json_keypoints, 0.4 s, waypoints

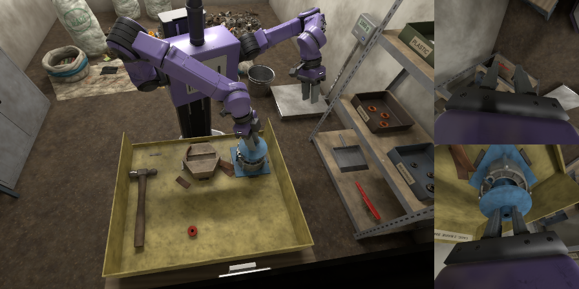R 514 10 129, 34 25 -91, -59 81 0, 25. L 458 296 187, 42 5 -91, -91 6 -42, 35. Base. Camera 835 -302 756, -50 25 -83, 45 89 0
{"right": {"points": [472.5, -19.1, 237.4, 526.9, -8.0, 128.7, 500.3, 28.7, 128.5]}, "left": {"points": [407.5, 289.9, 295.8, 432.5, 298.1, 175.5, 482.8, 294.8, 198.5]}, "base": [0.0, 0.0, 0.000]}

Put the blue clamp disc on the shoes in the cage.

{"right": {"points": [471.7, -19.7, 227.6, 518.8, 1.7, 118.9, 507.1, 17.8, 118.8]}, "left": {"points": [407.0, 289.8, 296.0, 432.0, 298.1, 175.7, 482.3, 294.7, 198.7]}}
